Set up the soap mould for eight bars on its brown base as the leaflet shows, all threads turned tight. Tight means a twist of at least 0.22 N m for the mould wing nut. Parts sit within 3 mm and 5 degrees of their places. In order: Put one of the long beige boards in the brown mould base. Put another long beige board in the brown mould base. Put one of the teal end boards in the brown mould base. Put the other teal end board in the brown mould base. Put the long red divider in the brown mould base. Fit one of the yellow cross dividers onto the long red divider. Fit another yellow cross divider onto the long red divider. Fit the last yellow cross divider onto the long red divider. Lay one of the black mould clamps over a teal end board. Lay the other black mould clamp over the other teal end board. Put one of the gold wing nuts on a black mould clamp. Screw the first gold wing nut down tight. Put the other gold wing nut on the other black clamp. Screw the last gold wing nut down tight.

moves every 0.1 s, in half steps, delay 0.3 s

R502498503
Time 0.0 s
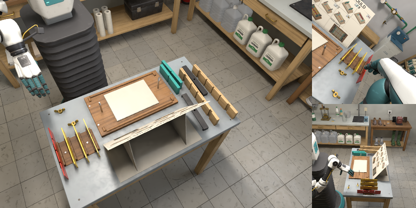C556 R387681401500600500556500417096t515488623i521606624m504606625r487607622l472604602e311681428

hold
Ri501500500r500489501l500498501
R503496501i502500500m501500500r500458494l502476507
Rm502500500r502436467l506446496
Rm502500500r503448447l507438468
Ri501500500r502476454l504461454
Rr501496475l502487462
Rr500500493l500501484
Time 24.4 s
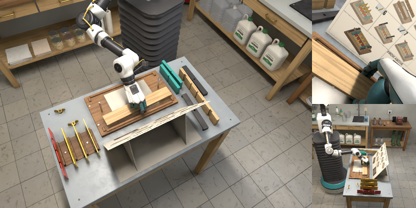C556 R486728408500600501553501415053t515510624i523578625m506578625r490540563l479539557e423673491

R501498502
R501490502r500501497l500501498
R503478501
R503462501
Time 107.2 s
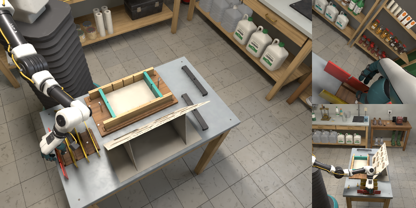C556 R404725341500600500413500451022t515528624i524565626m506565625r490540566l479540559e376674417

Rt500503500m500495500
Rt500503500i500496500m500495500
Rt500503500i500495500m500495500
Rt500503500i500495500m500495500
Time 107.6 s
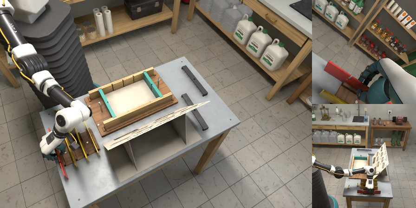C556 R404725341500600500413500451012t515532624i524558625m506560625r490540566l479540559e376674417

Rt500503500m500495500
Rt499500500i499499500m500499500
Rt500506498i499497498m500498498r500500499
Rt501512496i498495498m500496497r500500497l500500497
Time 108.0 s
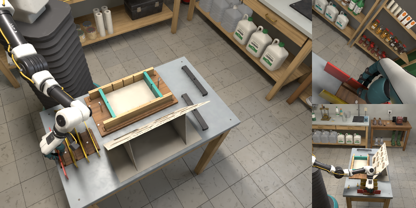C556 R404725341500600500413500451003t515535624i524553626m506554625r490540566l479540559e376674417

Rt502516494i498493497m499494496
Rr500500497
R497482504i498492497m499493497r500500497l501500498
R499456503l501501498
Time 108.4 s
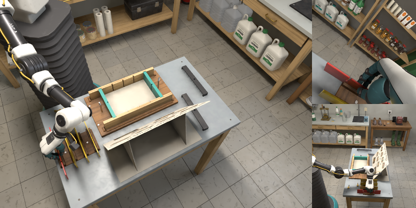C556 R404725341500600500413500451001t515536624i524552625m506552625r490540565l479540559e376674417

R504430507499494498500t501513496r500500497l500501498
R511416512499488498500r499500497l500500498
R520420519500478500500
R533428525500468500500r500501497l500500498
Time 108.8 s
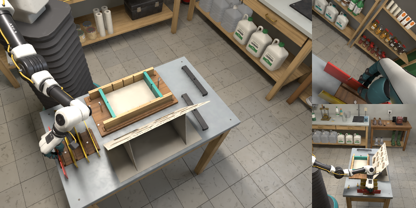C556 R404722341500600500413500451000t515538623i524552625m506552625r491540562l479540555e375674417

R542442534500462500500
R549454541501460502500
R554464550501460502500r499501499l500501499
R558472559500458500500
